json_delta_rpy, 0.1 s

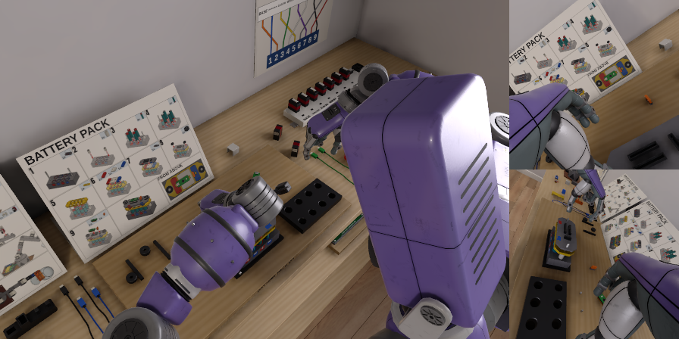R 485 -303 183, 0 0 -100, 47 88 0, 39, tips 15 10 124, 15 84 125, 6 43 74, -10 40 66. L 507 10 153, 2 0 -100, -100 -6 -2, 62, tips 15 -9 125, 24 -84 126, 6 -88 126, -10 -40 66. Base. Camera 108 333 889, 47 -49 -73, -70 -71 3

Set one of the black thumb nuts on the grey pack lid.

{"right": {"grip": 0.41}, "left": {"position": {"x": 9.7, "y": 20.4, "z": -7.2}, "rotation": {"roll": 0.0, "pitch": 0.0, "yaw": 1.2}, "grip": 0.44, "thumb": {"thumb_x": 0.0, "thumb_y": -1.5, "thumb_z": 0.1}, "index": {"index_x": 0.0, "index_y": 4.1, "index_z": -0.1}, "middle": {"middle_x": 0.0, "middle_y": 3.8, "middle_z": 0.0}}}
